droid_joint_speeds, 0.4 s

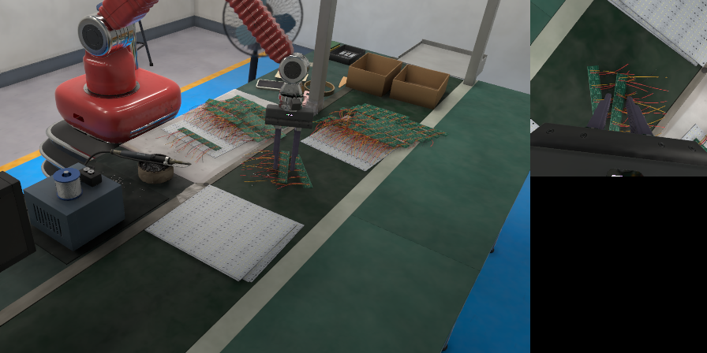R joints -10 42 91 -18 44 83, 656 57 21, 11 -19 -98, -87 -50 0, 36. Camera 1272 -1019 789, -44 71 -55, 82 57 7

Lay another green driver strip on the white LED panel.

[0.00, 0.02, 0.00, -0.01, -0.02, 0.01, 0.72]
